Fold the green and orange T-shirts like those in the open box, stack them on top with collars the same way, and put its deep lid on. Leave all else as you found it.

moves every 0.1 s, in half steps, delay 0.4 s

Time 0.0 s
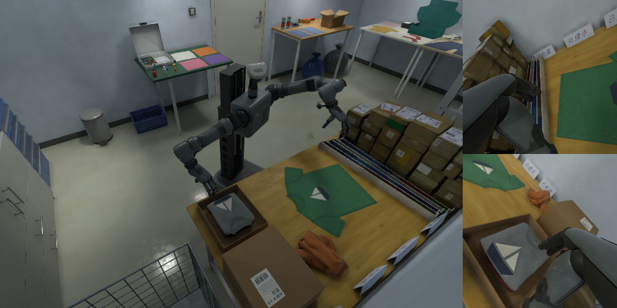C543 R465730436500600501581500441096t517487622i529606624m506607625r482607621e441734519 L641701514500600500419500559096t517513622i529394623m506393625r482393621e634681613

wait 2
R503500501 L499500498 B501500498
L498500497 B503500495
R501500502500498500500 L496500493500502500500 B504500492
R499500503 L492502491 B505500490
R502500503500498500500 L490500492500502500500 B506500489
R507500503500496500500 L493498493500502500500 B507500487
R513500501500496500500 L496500493500502500500 B508500485
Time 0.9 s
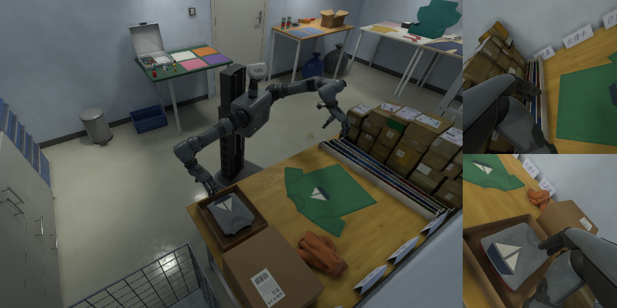C543 R465730437500600501580500440096t517487622i529606624m506607625r482607621e441734519 L641701512500600500420500560096t517513622i529394623m506393625r482393621e634681612

R517500501500496500500 L496500493500502500500 B510500484
R517500501500494500500 L496500493 B511500482
R522500501500492500500 L495500496 B511500481
R522500501500494500500 L495500496500502500500 B511500479
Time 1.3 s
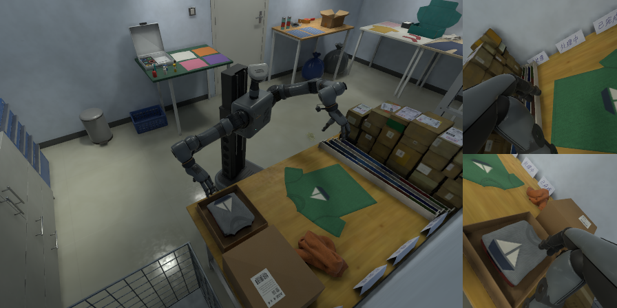C543 R462730438500600501580500440096t517487622i529606624m506607625r482607621e440734520 L638701504500600500423500564096t517513622i529394623m506393625r482393621e636681605

R522500501500494500500 L493498497 B512500479
R526498500500492500500 L496500498 B513500477
R529500498500490500500 L498500497 B514500477
R531500497500492500500 L498500497 B514500477
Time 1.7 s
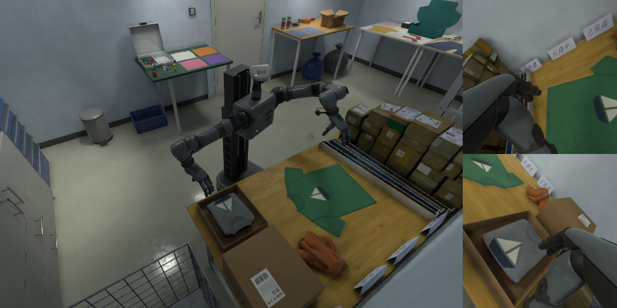C543 R461730438500600501579500439096t517487622i529606624m506607625r482607621e439734521 L635701494500600500427500569096t517513622i529394623m506393625r482393621e638681595

R531500497500492500500 B514500476
R532500499500490500500 L500500500500502500500 B513500476
R532500499500490500500 L497500499 B513500476
R531500497500492500500 L500500500 B513500477
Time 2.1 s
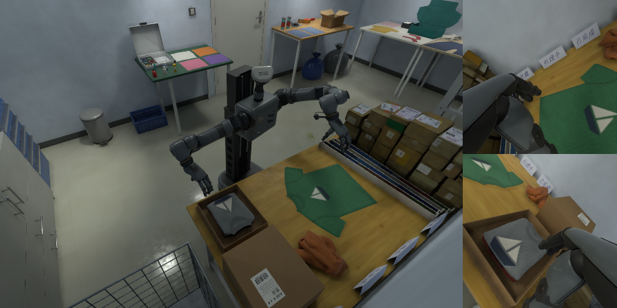C543 R460730439500600501579500438096t517487622i529606624m506607625r482607621e439734522 L630701482500600500433500574096t517513622i529394623m506393625r482393621e641680583

R533500496501492497500 B514500477
R535500495501490497500 L503500501 B513500478
R535498495500490500500 L503500501 B512500479
R533498496500492500500 L502500503500498500500 B511500480
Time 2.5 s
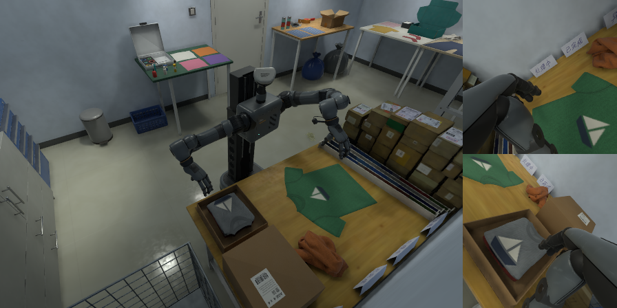C543 R459730440500600501578501438096t517487622i529606623m506607625r482607621e438734523 L625701471500600500439500579096t517513622i529394623m506393625r482393621e643681571

R530500495500492500500 L503500505 B511500481
R527500495500492500500 L505500504 B510500482
R527500495500492500500 L507500503 B509500484
R527500495500494500500 L508500505500498500500 B508500486
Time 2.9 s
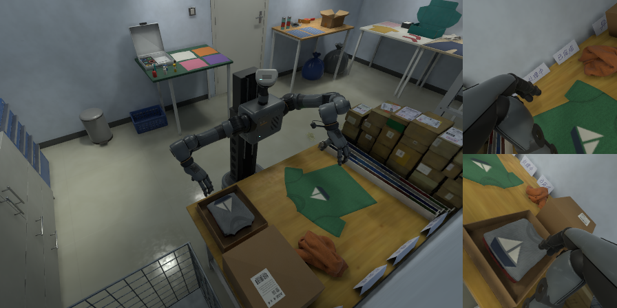C543 R460730439500600501579500438096t517487622i529606623m506607625r482607621e438734523 L621701461500600500444499583096t517513622i529394623m506393625r482393621e645681559

R527500495500494500500 L507498507 B507500489
R525498494500494500500e500492496 L509498506500498500500 B506500491
R520498494500494500500e498488497 L508500505 B505500492
R516500495e500494496 L508500505500498500500 B504500494
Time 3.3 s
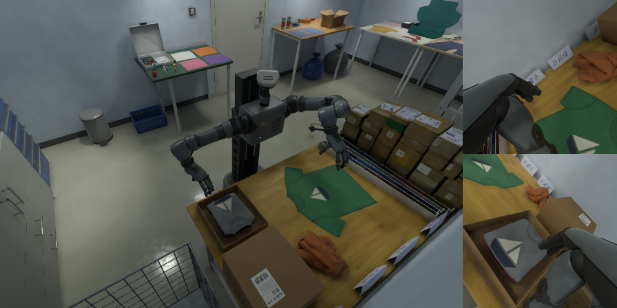C543 R461730439500600501579501439096t517487622i529606623m506607625r482607621e437733523 L618701454500600501448499585096t517513622i529394623m506393625r482393621e647681551

R513500494499498498500 L508500505 B502500496
R511500495499498498500 L509498504500498500500
R510500496500498500500 L510498505
R510498496500498500500 L509500506500498500500
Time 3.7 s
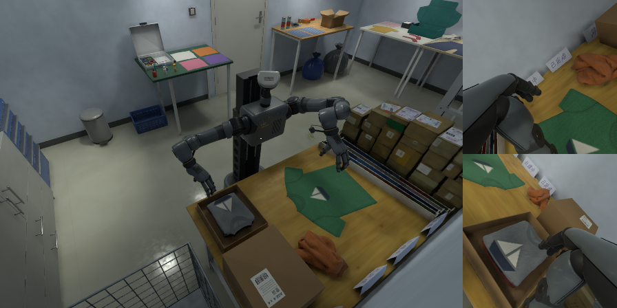C543 R463730438500600501580501440096t517487622i529606623m506607625r482607621e437731522 L617701451500600501449499586096t517513622i529394623m506393625r482393621e648681546

hold
R503500498 L503500501
hold
hold
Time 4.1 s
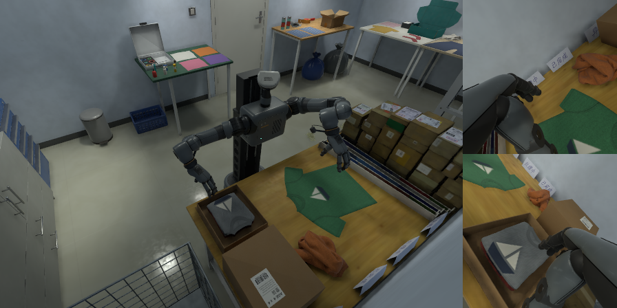C543 R465730437500600501580500441096t517487622i529606623m506607625r482607621e437731522 L618701452500600501449500586096t517513622i529394623m506393625r482393621e649681546

hold
Re502506496
Re509522485
Re516534476
Re519536474
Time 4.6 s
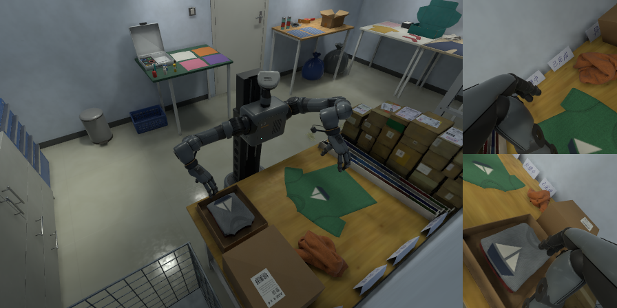C543 R466730436500600501581500441096t517487622i529606623m506607625r482607621e437730521 L619701452500600501448499586096t517513622i529394623m506393625r482393621e650681546

R498500501e522536472
R506500501t500504501i500496501m500496500r500496500e522534472 L504500502t500496501i500504501m500504500r500505500
R523500500500502500500t500509502i499491501m500490500r501490500e518526477 L514502503t500491502i499509501m500510500r501510500
R547500499500506500500t500510501i499488501m500488500r501488500e511516488 L527506505500502500500t500490501i499512501m500512500r501512500
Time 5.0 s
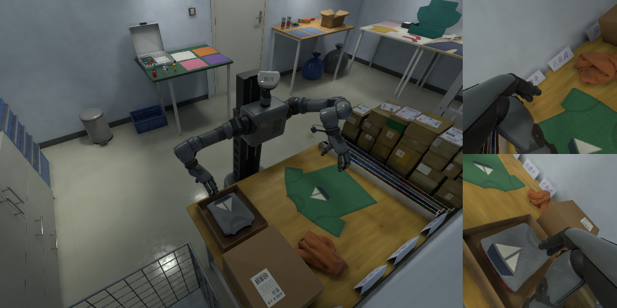C543 R466730436501600501581500441096t517487622i529606623m506607625r482607621e439735518 L619701452500600501448499585096t517513622i529394623m506393625r482393621e649681546

R567498498500508500500t500512500i499488500m500488500r501489500 L539508506t500488500i499512500m500512500r501512500
R582500498500508500500t500511500i499489500m500488500r501488500 L545512507500502500500t500489500i499511500m500512500r501512500
R583502497500508500500t500512500i499489500m500488500r501488500 L545514507500502500500t500488500i499511500m500512500r501512500
R583504497500508500500t500505500i500498500m500499500r501493500 L545516507500504500500t500495500i500502500m500501500r501506500
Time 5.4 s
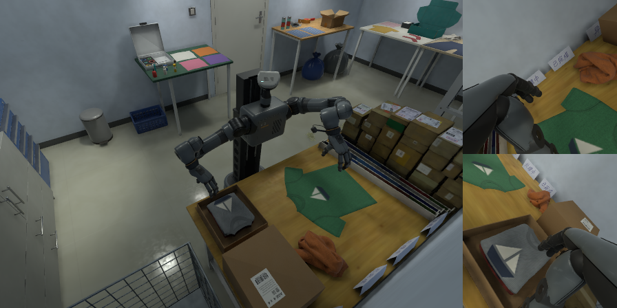C543 R468730436501600501580500440093t517492623i529601625m506602625r482602621e443742513 L620701452500600501448499586093t517508623i529399625m506398625r483399621e650681547

R583502497500508500500t500513500i500494500m500498500r500495500 L545516507t500487500i500506500m500502500r500504500
R582502498499510498500t500503500i500497500m500496500r500498500 L545518507500502500500t500497500i500503500m500504500
R581504497499510498500t500506500i500496500m500496500 L542520507500502500500t500494500i500504500m500504500
R578504496500508500500t500498500i500499500m500499500 L542524507500502500500t500502500i500501500m500501500r500501500
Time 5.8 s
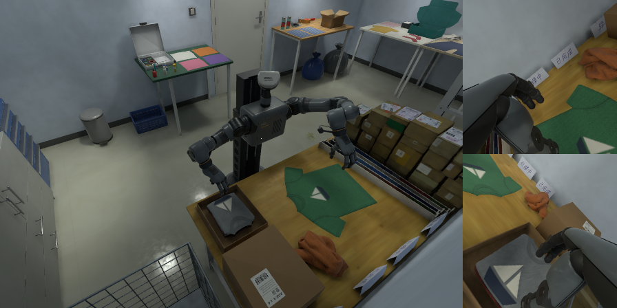C543 R484730436500600501576500436063t517506624i527585625m506586625r484586621e444742511 L629704454500600501450500586063t517494624i527415625m506414625r484415621e655683551

R578504496500508500500m500499500 L541524505500504500500m500501500
R578504496499508498500 L541526505
R578504496497508499500 L541526505500502500500
R576506497497508499500m500499500 L539528506500502500500m500501500
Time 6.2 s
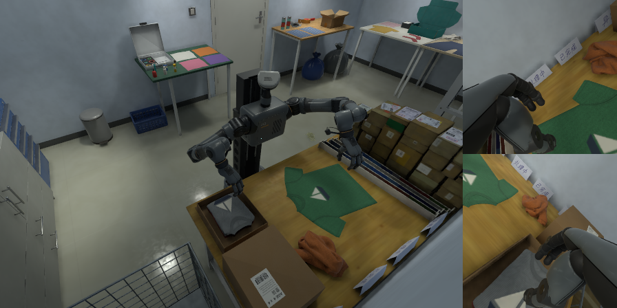C543 R503731436500600501572501430051t517514624i527581625m506583625r484582621e445739507 L639708455500600501451500587051t517486624i527419625m506417625r484418621e660687556

R575506495499510498500 L538528507500504500500
R575506495499510498500 L536530505
R575506495499508498500 L538530504500502500500
R572506495499508498500 L536532505
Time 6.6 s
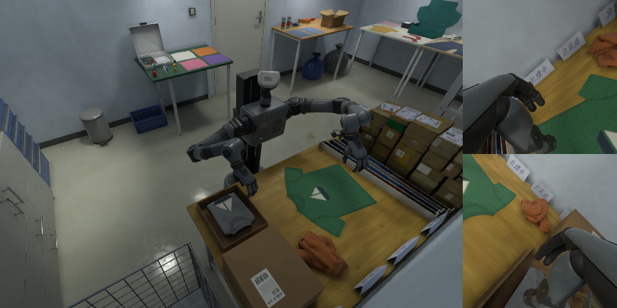C543 R520732435499600501567501426052t517513624i527580625m506582625r484582621e446732501 L648713457500600501453500588052t517487624i527419625m506418625r484419621e664690560

R571508493500508500500 L536532505498502501500
R570508494499508498500 L536534505498504501500
R568506493499510498500 L535534504
R567508491501510497500 L534534505500502500500
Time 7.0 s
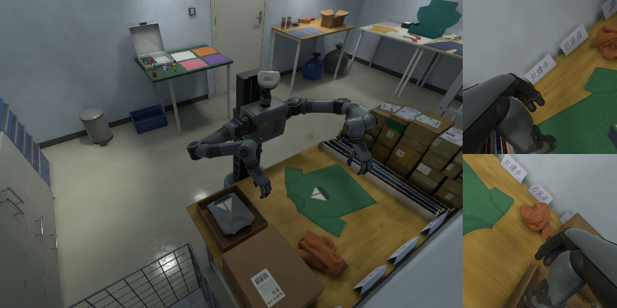C543 R537733434500600500562500421052t517513624i527580625m506581625r484582621e449721495 L656720458500600500455500590052t517487624i527419625m506419625r484419621e667694564

R570510491501508497500 L533536503
R568512493499508498500 L533536503500504500500
R568516495497510499500 L532538506
R568524495498510501500 L531540504500502500500
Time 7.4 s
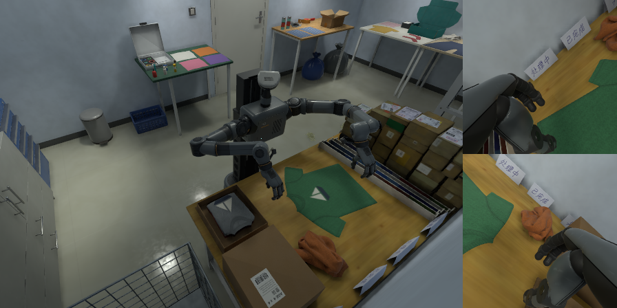C543 R552735433499600500556501417052t517513624i527580625m506581625r484582621e456710487 L664727459500600500457500590052t517487624i527419625m506419625r484419621e669698567

R565532495500508500500 L531546504500504500500
R563538491500508500500 L530548503
R561546492499510498500 L528550504500502500500
R561550492499510498500 L527552505500504500500
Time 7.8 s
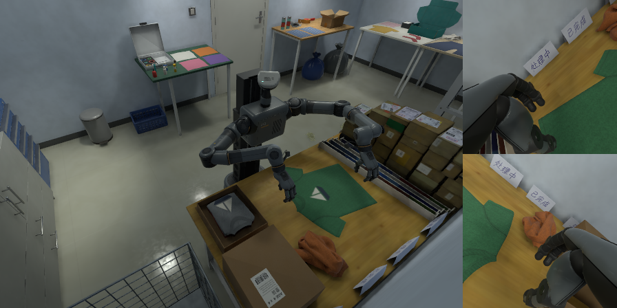C543 R567738432500600500550500413052t517513624i527580625m506581625r484582621e470718475 L671735460500600500459500591052t517487624i527419625m506419625r484419621e671702570

R559554492500510500500 L527556502
R557554493500508500500 L526554500500502500500
R551552494499508498500 L523552502500504500500
R541542493499506498500 L518542503
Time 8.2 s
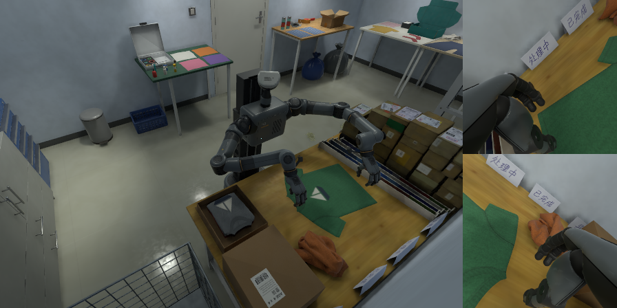C543 R581746431500600500544500410052t517513624i527580625m506581625r484582621e484725469 L678746461500600500461500592052t517487624i527419625m506419625r484419621e672706572

R530530495499504498500 L511530503
R518518498 L507520503
R507508500500502500500 L503508501
hold
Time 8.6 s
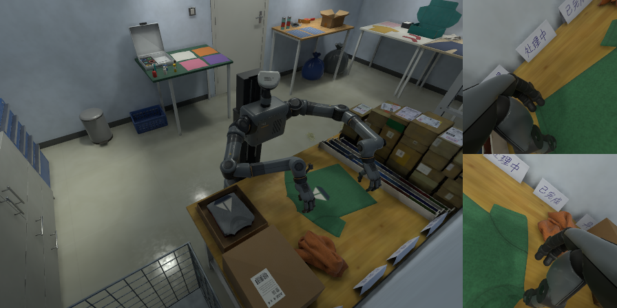C543 R594758429499600500538500407052t517513624i527580625m506581625r484582621e496732467 L683758461499600500464500593052t517487624i527419625m506419625r484419621e672712573

hold
hold
R500500500
hold
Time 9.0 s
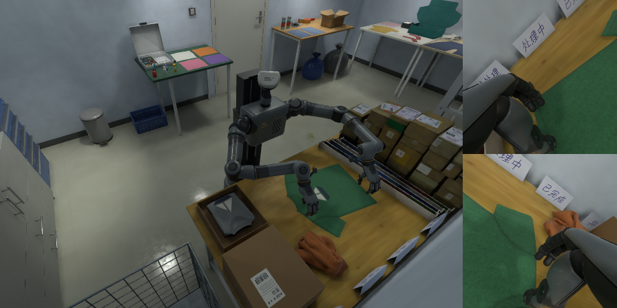C543 R598763429500600500536500407052t517513624i527580625m506581625r484582621e501734467 L685763462499600500464500593052t517487624i527419625m506419625r484419621e672714573

R502502499 L502502499
R504506500 L502506499
R509512499 L503512498
R512514500 L505516497
R512516500 L503518498
R509518499 L503518498
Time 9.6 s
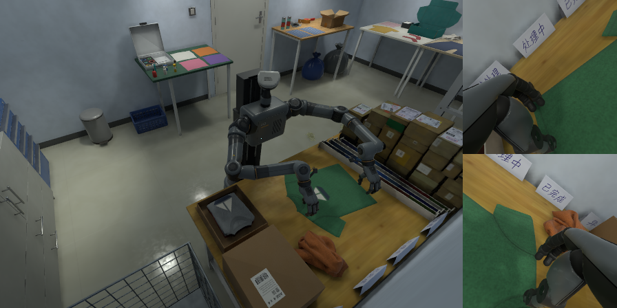C543 R599763428500600500535500406052t517513624i527580625m506581625r484582621e501734467 L685763461500600500464500593052t517487624i527419625m506419625r484419621e672714573

R503518498 L502516499
R502518499 L502516499
R501516502 L500516500
R501516502 L500516500
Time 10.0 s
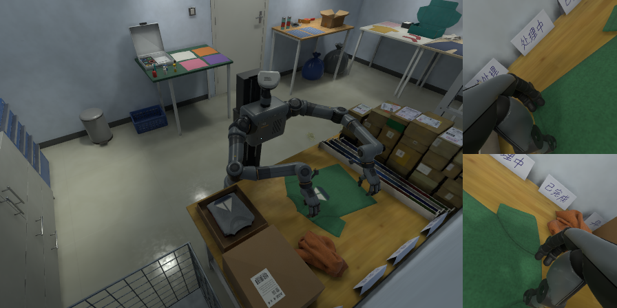C543 R601766428500600500535500406052t517513624i527580625m506581625r484582621e503735467 L686767461499600500464500593052t517487624i527419625m506419625r484419621e672715572

R500512500 L500512500
R500508500 L500508500
R500504500
Li500499500
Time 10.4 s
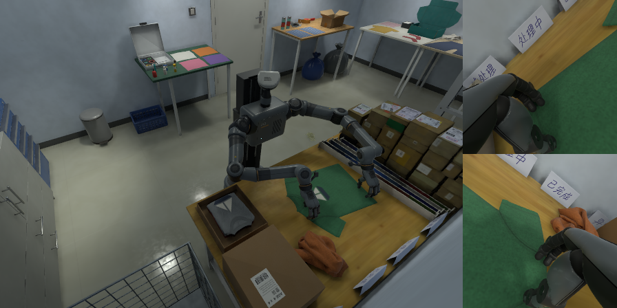C543 R602770428500600500535500406052t517513624i527580625m506581625r484582621e503737467 L687770461499600500464500593052t517487624i527419625m506419625r484419621e672717572

hold
Ri500501500
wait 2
R500504500t500501500i500498500m500498500r500498500 L501504502t500499500i500502500m500502500r500502500
R500506500t500505500i500495500m500495500r500495500 Lt500495500i500505500m500505500r500505500
Rm500495500 L500504500
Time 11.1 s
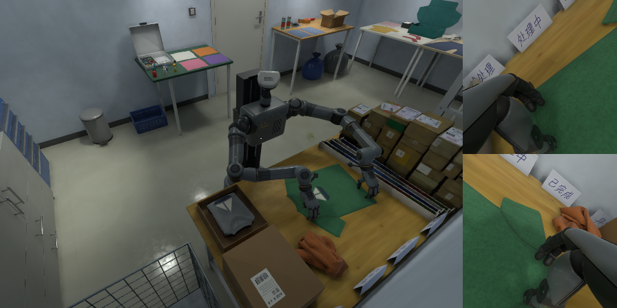C543 R602772428500600500535500406052t517512624i527581625m506581625r484582621e503738468 L687771461500600500464500593052t517488624i527419625m506419625r484419621e672718572

Ri500495500m500495500r500495500 Lt500495500i500505500m500505500r500505500
Rt500504500i499494500m500495500r500495500 Lt500496500i500505500m500505500r500505500
Rt500504500m500495500r500495500 Lt500496500i499505500m500505500r500505500
Rt500505500i499494500m500495500r500495500 Lt500496500i499506500m500505500r500505500
Rt500505500i499494500m500495500r500495500 Lt500495500i499506500m500505500r500505500
Rt500505500i499494500m500495500r500495500 Lt500495500i499506500m500505500r500505500
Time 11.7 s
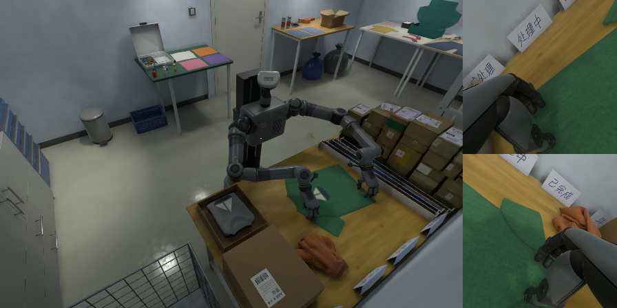C543 R602772428500600500535500406044t517516624i526576625m506576625r485576621e503738468 L687772461500600499464500593043t517484624i526424625m506424625r485424621e672718572

R499506498t500505500i499494500m500495500r500495500 Lt500495500i499506500m500505500r500505500
Rt500506500i499493500m500495500r500495500 Lt500495500i499506500m500505500r500505500
Rt500506500i499493500m500495500r500494500 Lt500494500i499507500m500505500r500505500
Rt500507500i499493500m500495500r500494500 Lt500494499i499507499m500505500r500505500
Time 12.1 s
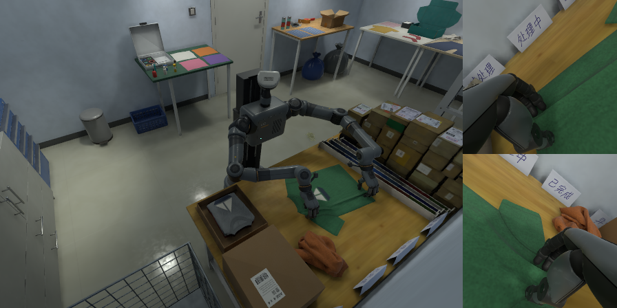C543 R602772428500600500535500406034t517519624i526570625m506570625r485570621e503738468 L686771461500600500464500593033t517480624i526430625m506430624r485430621e672718572

Rt500507499i499493499m500495500r501494500 Lt500494499i499507499m500505500r500505500
Rt500507499i499492499m500495500r501494500 Lt500495500i499506500m500505500r500505500
Rt500507500i499493500m500495500r501494500 Lt500496500i500505500m500505500r500506500
Rt500505500i499494500m500495500r501494500 Lt500496500i499506500m500505500r500506500
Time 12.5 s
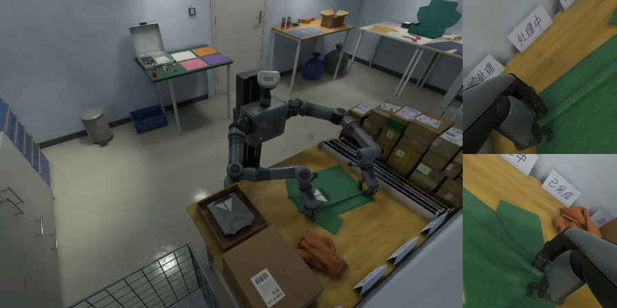C543 R602772428500600500535500406022t517524624i525562625m506564625r486563621e503738468 L686771461500600499464500593021t517474624i525437625m506436625r486437621e672718572

Rt500506500i499493499m500495500r501494499 Lt500495500i499506500m500505500r501506500
Rt500507499m500494499r501494499 Lt500495500i499506499m500505500r501506500
Rt500503499m500494499 Lt500494500i500505499m500505500r500506500
Rm500494500 Lt500493500i500504499m500505500
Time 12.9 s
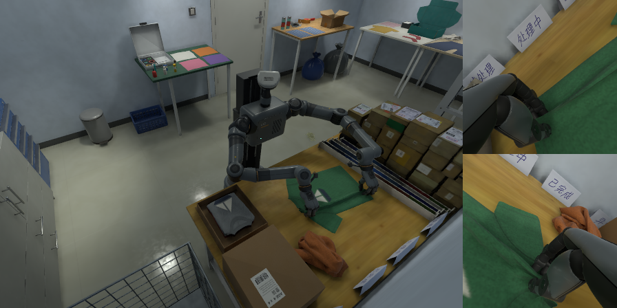C543 R602772428500600500535500406009t517531624i524554626m506557625r487556621e503738468 L686771461500600500464500593008t517468624i524444625m506443625r487443621e672718572

Rt501514496i499493497m500497498 Lt500491498i500505499m500502499
Rt502525492i499487495m500495496 Lt502479493i499513495m500506497
Rt504533487i499483492m500493495 Lt503469487i498519492m500510495
Lt504467485i498521491m500511495
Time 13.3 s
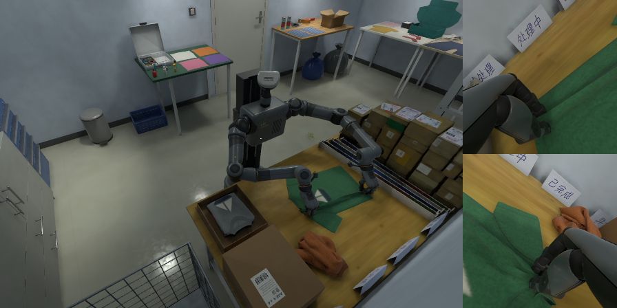C543 R602772428500600500535500406003t517532624i524551625m506552625r487549621e503738468 L686771461500600500464500593001t517466624i524448625m506448625r487451622e672718572

Ri499482492
Lt504466485
hold
Rt504531486i498481491m500490495
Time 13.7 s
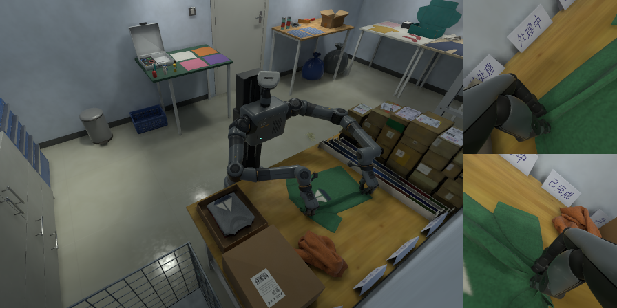C543 R602772428500600500535500406001t516534624i524551625m506552625r487548621e503738468 L686771461500600500464500593000t517465625i524449625m506449625r487453621e672718572

hold
R499504498 L503504501
R499494498e497486499 L503494501e500490500
R499480498e497470499 L502480499e500474500
R500462500e499458498 L500460500e500460500
R501448502e502456499 L498446501e500456500
R500448500e502456499 L500448500e500456500
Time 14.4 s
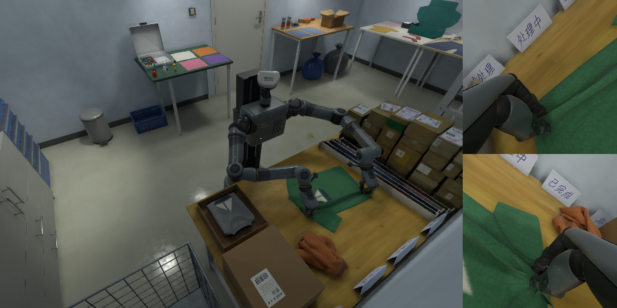C543 R602772428500600500535500406001t516535624i524551625m506553625r487548621e503738468 L686771461500600500464500593000t517465625i524449625m506449625r487453621e672718572

R500456500e500458500 L500458500e500458500
R500460500e498460501 L500462500e500460500
R500458500e500458500 L500458500e500458500
R500460500e500460500 L500458500e500458500
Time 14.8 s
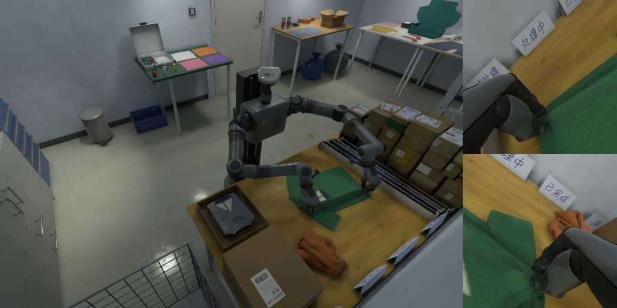C543 R602764428500600500535500406001t516535624i524551625m506553625r487548621e503730467 L687764461500600500464500593000t517465625i524449625m506450625r487453621e672710572

R500462500e500462500 L501460502e500460500
R500468500e498464501 L501468502e500464500
R500478500e497470502 L500480500e500472500
hold
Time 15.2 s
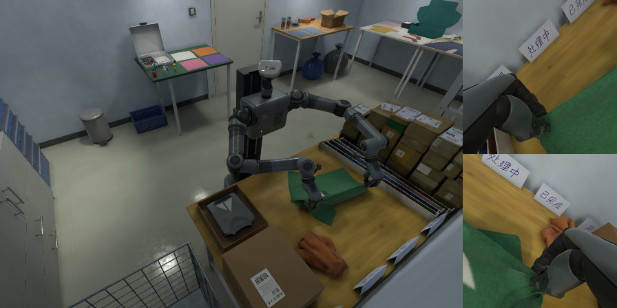C543 R602754428500600500535500406001t516535624i524551625m506553625r487548621e503720467 L687754461499600500464500593000t517465625i524449625m506450625r487453621e672701572

hold
hold
hold
hold
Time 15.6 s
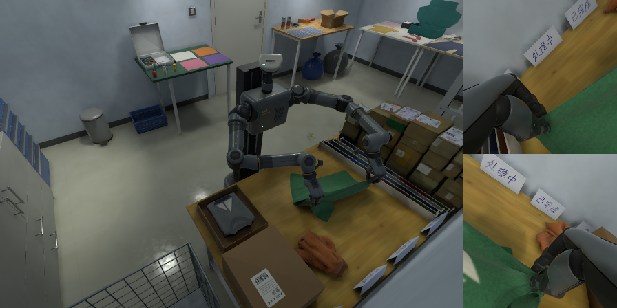C543 R602747428500600500535500406001t516535624i524551625m506553625r487548621e503713468 L687747461500600500464500593000t517465625i524449625m506450625r487453621e672693572

hold
L500498500
hold
hold
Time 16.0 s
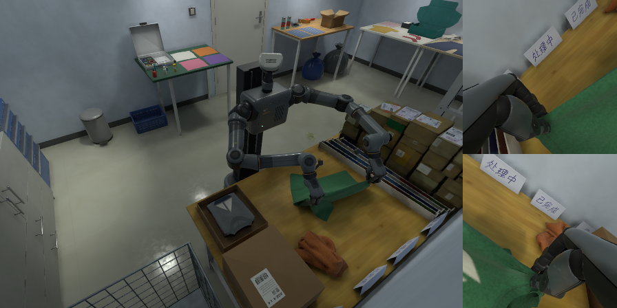C543 R602748428500600500535500406001t516535624i524551625m506553625r487548621e503712468 L687747461499600500464500593000t517465625i524449625m506450625r487453621e672693572

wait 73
R500498500 L500498500
R501486497499500498500 L500486500499500498500
R503472493496498498500 L502472499496500498500
R505458490493496497500 L503458498493498497500
R508446486491496496500 L504446495491496496500
R508442483491496496500 L506440494491496496500
